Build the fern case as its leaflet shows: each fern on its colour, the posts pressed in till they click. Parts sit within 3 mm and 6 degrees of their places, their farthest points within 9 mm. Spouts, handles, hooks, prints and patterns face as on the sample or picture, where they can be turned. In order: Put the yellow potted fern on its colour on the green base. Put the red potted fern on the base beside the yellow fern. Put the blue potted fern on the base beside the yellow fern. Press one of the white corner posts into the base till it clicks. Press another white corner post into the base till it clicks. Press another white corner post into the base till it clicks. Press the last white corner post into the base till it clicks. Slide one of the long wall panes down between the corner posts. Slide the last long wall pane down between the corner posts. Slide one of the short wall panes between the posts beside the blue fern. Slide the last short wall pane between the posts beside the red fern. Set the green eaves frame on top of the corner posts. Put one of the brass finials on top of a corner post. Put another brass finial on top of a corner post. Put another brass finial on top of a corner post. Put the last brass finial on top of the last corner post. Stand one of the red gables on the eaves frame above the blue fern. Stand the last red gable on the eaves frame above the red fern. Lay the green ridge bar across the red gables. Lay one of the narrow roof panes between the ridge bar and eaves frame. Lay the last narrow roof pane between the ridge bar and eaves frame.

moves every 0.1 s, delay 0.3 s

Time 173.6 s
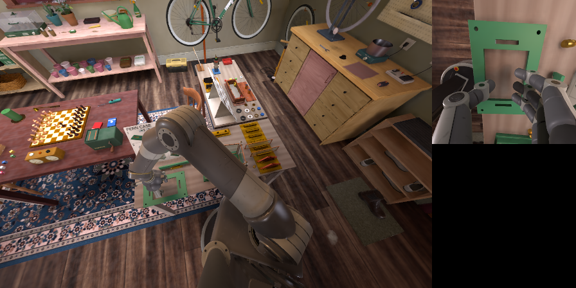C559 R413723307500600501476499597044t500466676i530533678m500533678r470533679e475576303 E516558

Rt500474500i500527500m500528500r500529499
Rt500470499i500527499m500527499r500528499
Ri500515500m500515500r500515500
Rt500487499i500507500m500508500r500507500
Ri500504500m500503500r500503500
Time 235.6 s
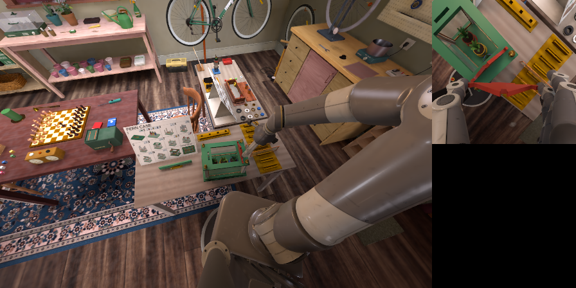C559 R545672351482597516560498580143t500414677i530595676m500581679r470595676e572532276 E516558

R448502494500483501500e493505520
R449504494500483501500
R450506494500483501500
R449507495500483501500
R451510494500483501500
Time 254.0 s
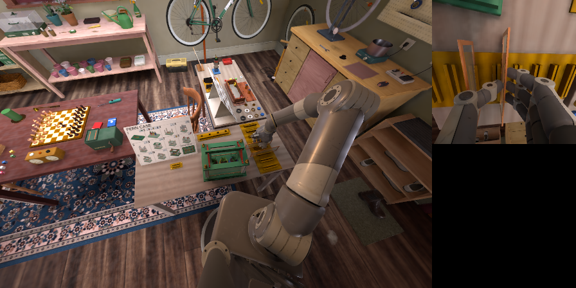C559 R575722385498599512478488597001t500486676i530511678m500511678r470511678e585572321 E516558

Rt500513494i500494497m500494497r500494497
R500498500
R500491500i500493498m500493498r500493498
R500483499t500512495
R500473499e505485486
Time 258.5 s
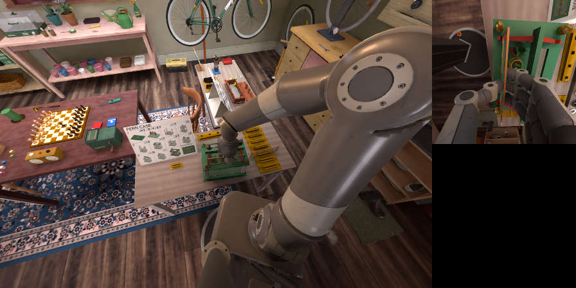C559 R511678333501600500487500599000t500488676i530509678m500510678r470510678e549530286 E516558

R500500502t500496500i500504500m500504500r500504500
R500498504t500494500i500507500m500506500r500507500
R499496504
R499496504t500497500
R500497504i500501500r500501500
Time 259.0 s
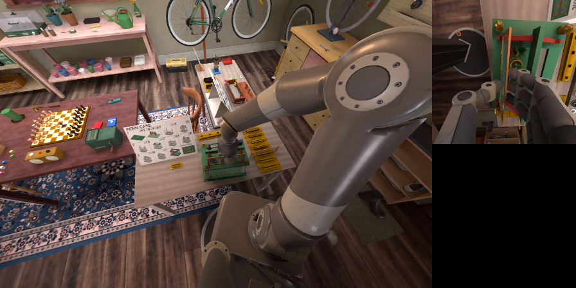C559 R511678334501600500487500599007t500483676i530514678m500514678r470514678e549531287 E516558

R500497505m500501500
R499496505
R499496504
R500496503
R500496504
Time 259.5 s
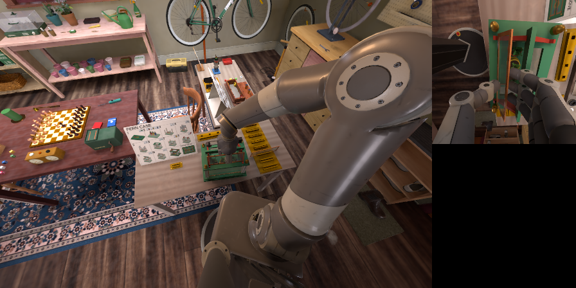C559 R510676336501600500488500599015t500480676i530518678m500518678r470518678e550531287 E516558

R500496504
R500496503
hold
hold
hold
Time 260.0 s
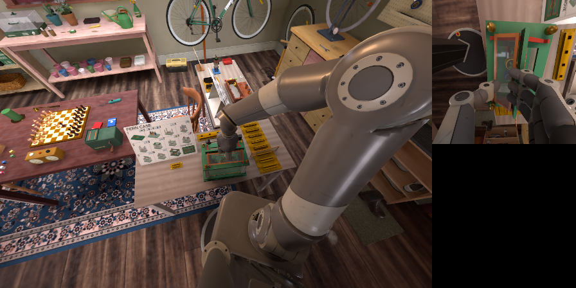C559 R510674338501600500488500599015t500480676i530518678m500518678r470518678e550531286 E516558

R499499500
R500497500
R500490500501499500500
R504484501
R518486507
R534492515501499500500t500501500m500499500
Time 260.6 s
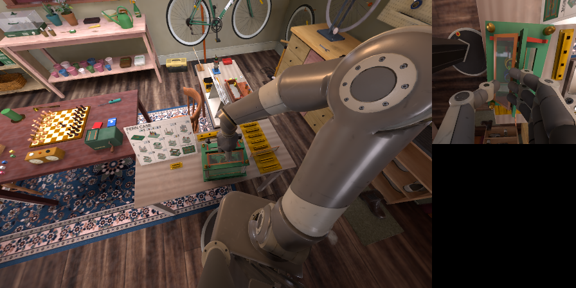C559 R510672339501600500487500599015t500480676i530518678m500518678r470518678e550530286 E516558

R546498520501498500500i500499500r500499500
R549501521501498500500
R550505522502498500500e524506506
R550509522502498500500e526508509
R549513521502498501500
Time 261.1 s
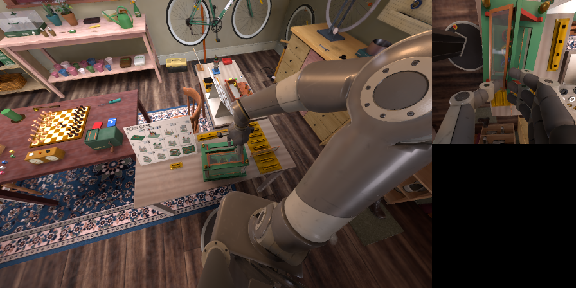C559 R526667345501600502485498599014t500480676i530518678m500517678r470518678e553528280 E516558

R548516521
R546520520502499500500
R545524519502498500500
R544527518502498499500
R542529518502498499500
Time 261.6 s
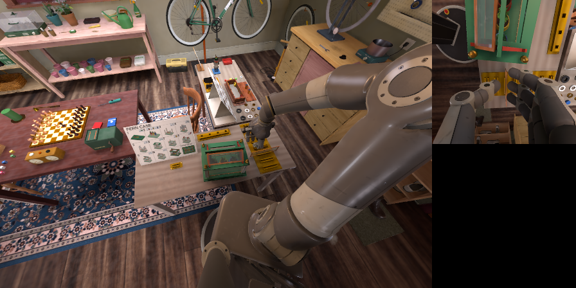C559 R553674357499600505481495598013t500481676i530517678m500517678r470517678e567533285 E516558

R538534517502498500500
R533539514503498500500
R524543511
R514542507502499500500
R506533503502499500500
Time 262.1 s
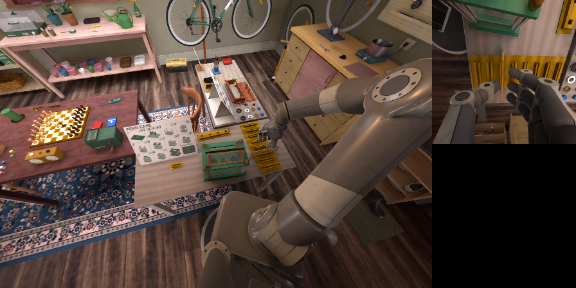C559 R576691367498600508477492597013t500481676i530517678m500517678r470517678e583546296 E516558

R502522501502499500500
R500510500
R499503500
hold
hold
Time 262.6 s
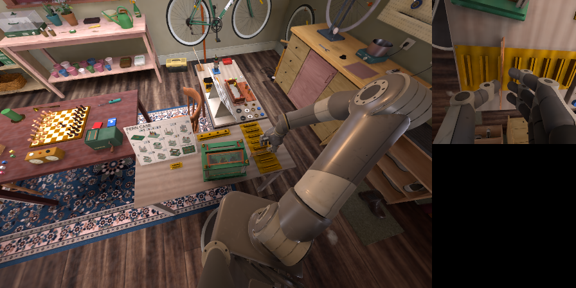C559 R582709370497599510475489596013t500481676i530517678m500517678r470517678e590558306 E516558

hold
R502507500503500501500
R504516500506500501500
R504521500505500501500
R502522501
R500520500
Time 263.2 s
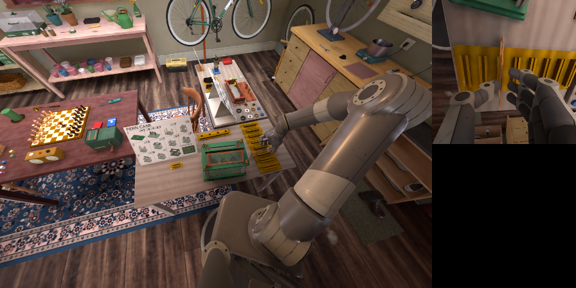C559 R582710370497599512475487596013t500481676i530517678m500517678r470517678e591559307 E516558

R500516500t500504500i500496500m500495500r500496500
R500509500t500505500i500495500r500495500
R500503500t500505500i500495500m500494500r500495500
Rt500505500i500495500m500494500r500495500
Rt500505500i500495500m500494500r500495500
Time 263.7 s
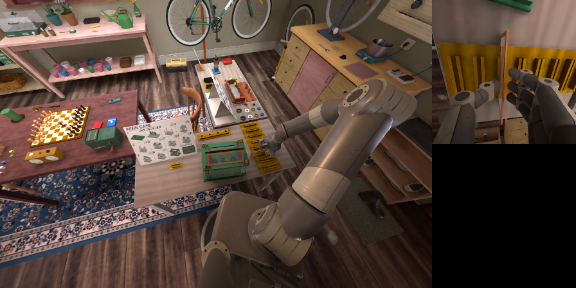C559 R583721370496599517476483595011t500481676i530516678m500516678r470516678e591566312 E516558

Rt500501500i500498500m500499500r500498500
Rt500505498i500498499m500498499r500498499
Rt500510495i500496497m500495497r500496497
Rt500513493i500494497m500493496r500494497
R500498500
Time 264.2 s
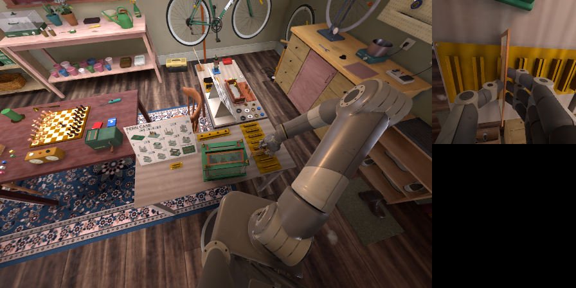C559 R583722370496599517475483595000t500486676i530510679m500510679r470510679e591566313 E516558

R500491500t500512495i500494498m500493497r500494498
R500483500e504489488
R500473499e505484482
R500465499
R500455500
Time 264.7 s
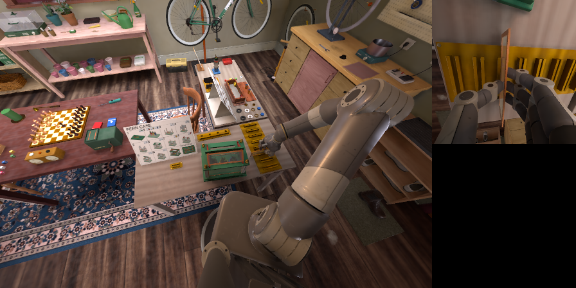C559 R583721370496599517476483595000t500488675i530510678m500509678r470510677e591565312 E516558

R499449500
R497446500500501500500
R492446499500502500500
R483449498500502501500
R474454497500502501500
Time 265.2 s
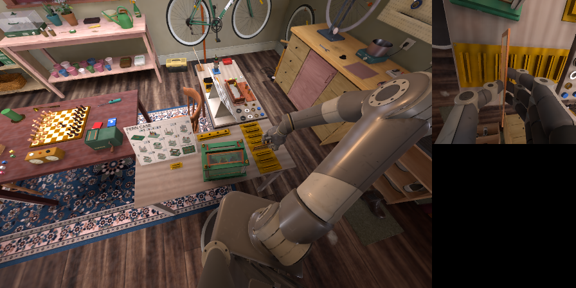C559 R583700370496598517475483595000t500488675i530510678m500509678r470509678e591553298 E516558

R465461496500502501500
R457467495500502501500e473481483
R452474494501502500500e472484486
R450480493501502500500
R447485493500502501500
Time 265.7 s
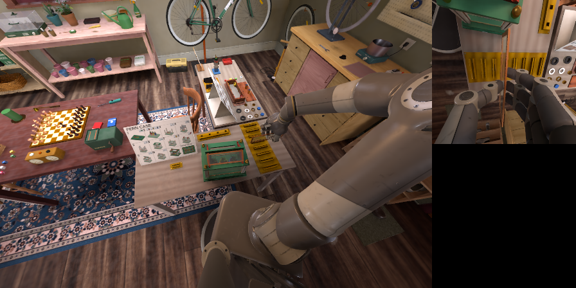C559 R572673368497598518479481596000t500488675i530510678m500509678r470509678e579537284 E516558

R446489494500502501500
R447494494
R446498493501501501500
R446502492501502501500
R447506493
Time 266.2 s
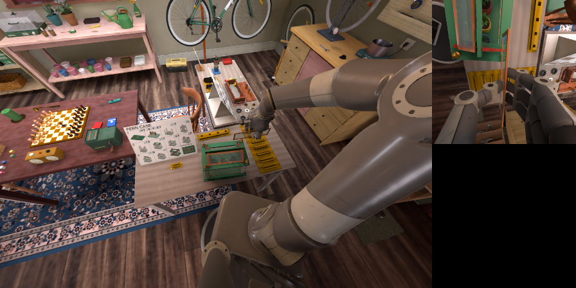C559 R544662365497598520483480597000t500488675i530510678m500509678r470509678e563530279 E516558

R450510494501502500500
R457513495
R472514496500501501500
R488514498
R498510500
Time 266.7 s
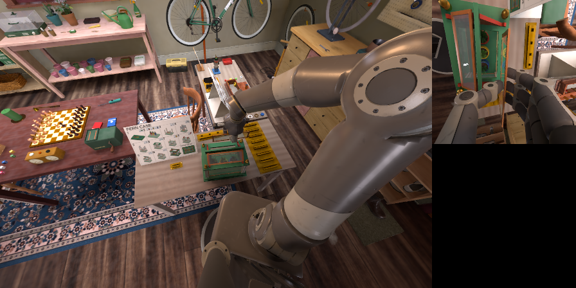C559 R515664361498598521486479597000t500488675i530510678m500509678r470509678e552530283 E516558

hold
R500500500501500500500
hold
hold
hold
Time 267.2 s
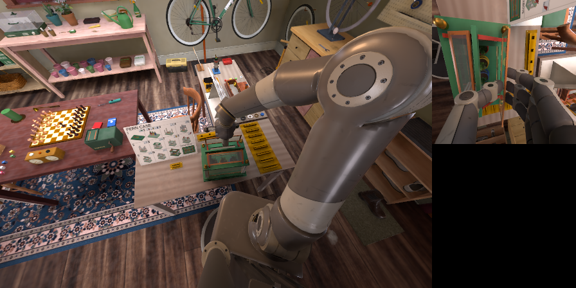C559 R507670360498598521487479597000t500488675i530510678m500509678r470509678e549532289 E516558

R502504500503500501500
R502509499505500501500
R500511498504500501500
R499511499
R500511499
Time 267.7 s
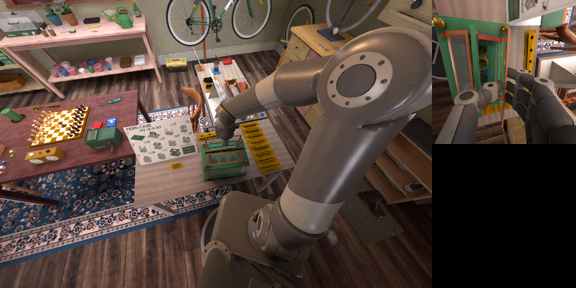C559 R507671361497597524488476596000t500488675i530510678m500509678r470509678e548532289 E516558

R501510500t500509496i500495498m500495498r500496498
R500506500t500503499i500498500m500498500r500498500
R500502500t500499500i500501500m500501500r500501500
R500501500t500498500i500502500m500502500r500502500
Rt500497500i500503500m500503500r500503500
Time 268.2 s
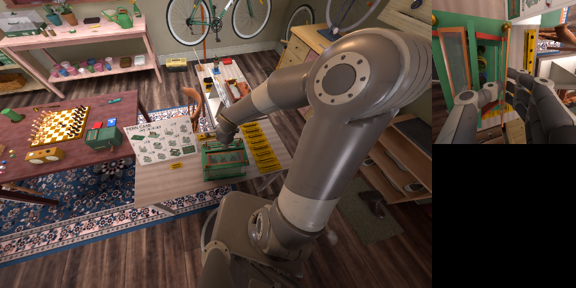C559 R507677360497596527488473596000t500488675i530510678m500509678r470509678e545533292 E516558

R500499499t500496500i500504500m500504500r500504500
R500497497t500494500i500506500m500506500r500506500
R501495496t500496500
R501495497
R501496497t500499500
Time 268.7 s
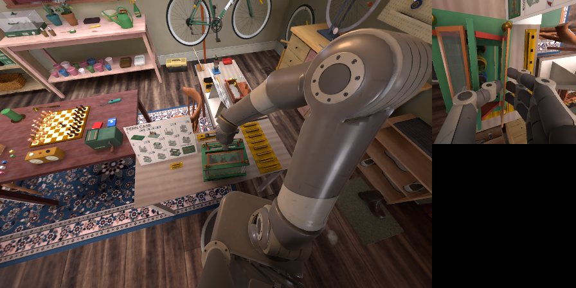C559 R507678360497596527488473595005t500484676i530513678m500513678r470513678e545533292 E516558

R501496497r500501500
R500496496
R500496496
R501496496e505498496
R501496497e505499497
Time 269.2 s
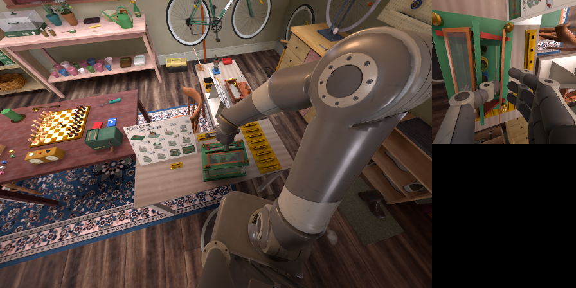C559 R508675358497596527488473595014t500480676i530518678m500518678r470518678e546532289 E516558

Re502499498
hold
hold
hold
R500499500
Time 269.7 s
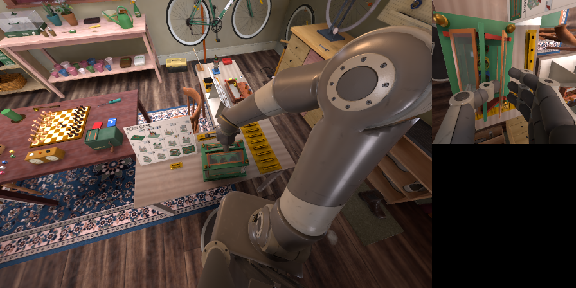C559 R508674357497596527488473595014t500480676i530518678m500518678r470518678e547531287 E516558

R500497500
R500491500
R500485500t500496500i500504500m500504500r500504500
R500475499t500487500i500513500m500513500r500512500
R500466500t500480500i500520500m500519500r500520500
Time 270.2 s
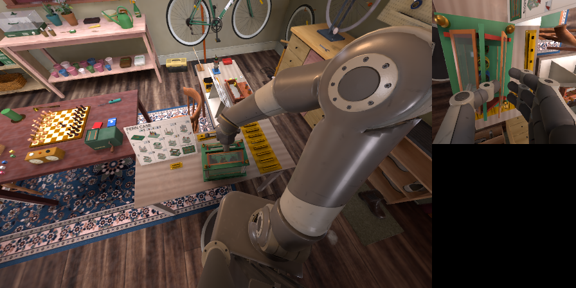C559 R508673356497596527488473596014t500480676i530518678m500518678r470518678e547530286 E516558

R501460500t500481500i500518500m500518500r500518500
R501458500499500500500m500512500
R500460500i500505500
R499465500
R500475501
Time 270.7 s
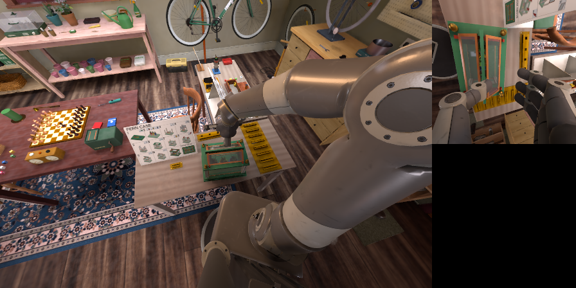C559 R508655356497596527488473595052t500461676i530537678m500537678r470537678e546526273 E516558

R500485500
R501492501
hold
R500500500
hold
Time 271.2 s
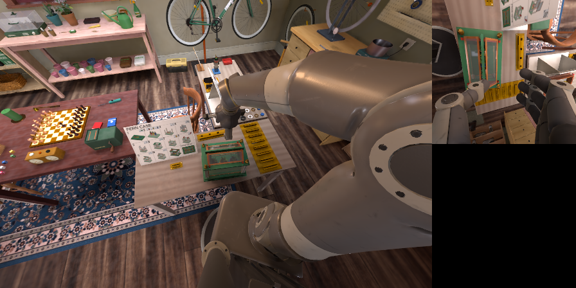C559 R508641357497596527488473596060t500457676i530540678m500540678r470540678e540523259 E516558

hold
hold
hold
hold
hold
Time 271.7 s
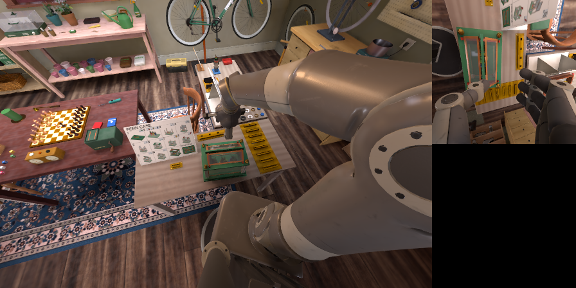C559 R508641357497596527488473596060t500457676i530540678m500540678r470540678e540523259 E516558

hold
hold
hold
hold
hold
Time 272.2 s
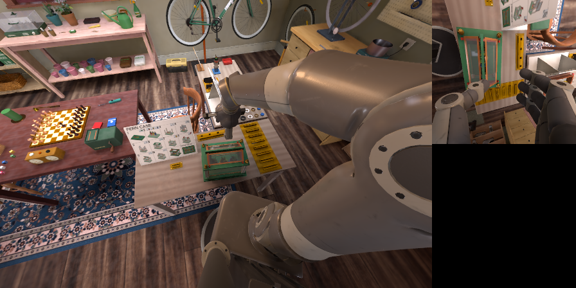C559 R508641357497596527488473596060t500457676i530540678m500540678r470540678e540523259 E516558

done
